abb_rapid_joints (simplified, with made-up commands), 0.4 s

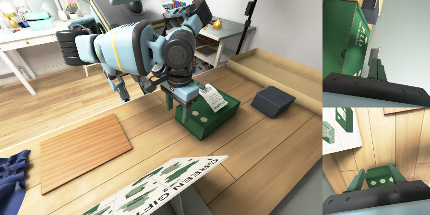R joints 140 23 -100 60 -76 93 -51, 656 -191 154, 3 1 -100, -100 3 -2, 66. L joints 143 -8 -121 94 -142 102 33, 613 -15 146, 93 33 -15, 16 -1 99, 0. Torso joints 294. Base. Camera 888 -439 503, -57 44 -69, 63 77 -2
T_ROB_R: MoveAbsJ [140.5,22.7,-100.2,60.5,-75.6,92.7,-51.2], v10, fine, tool0;
T_ROB_R: g_MoveTo 65.6;
T_ROB_L: MoveAbsJ [142.9,-8.1,-121.2,94.1,-141.6,102.0,33.5], v10, fine, tool0;
T_ROB_L: g_MoveTo 0.1;
Set_torso [293.9];
Set_base [0.0,0.0,0.0];

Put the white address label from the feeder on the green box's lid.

T_ROB_R: MoveAbsJ [140.6,22.7,-100.2,60.5,-75.6,92.8,-51.2], v10, fine, tool0;
T_ROB_L: MoveAbsJ [141.6,-9.6,-119.9,92.2,-142.2,103.4,32.7], v30, fine, tool0;
T_ROB_L: g_MoveTo 0.0;
Set_torso [293.0];
